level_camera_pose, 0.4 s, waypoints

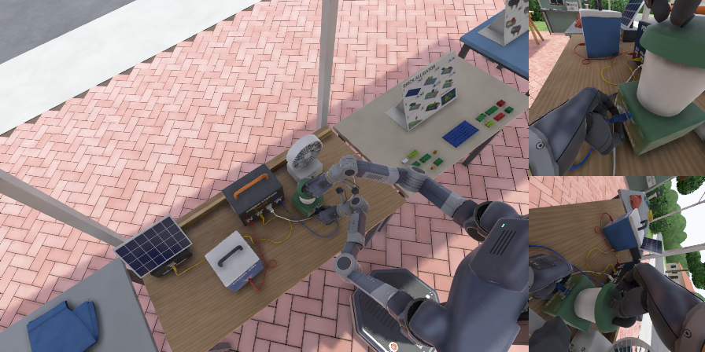R 73 1217 585, -29 89 34, -76 1 -65, 0, tips 16 36 124, 16 58 125, 7 43 74, -10 40 66, -21 39 60. L 95 1392 557, -40 78 49, 79 2 62, 2, tips 17 -34 107, 19 -55 109, 7 -45 63, -11 -43 56, -22 -41 51. Base. Camera 1426, -11 87 49, 99 13 0
R518804396471589534424501435000t500500500i500500500m500500500r500500500l500500500 L524848389460578549579502562002t500500500i500500500m500500500r500500500l500500500 B500500500

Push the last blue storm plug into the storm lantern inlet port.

R518807397472590534424500435001t503501500i500501500m500499500 L524848390460578549579502562000t503478484i506525481
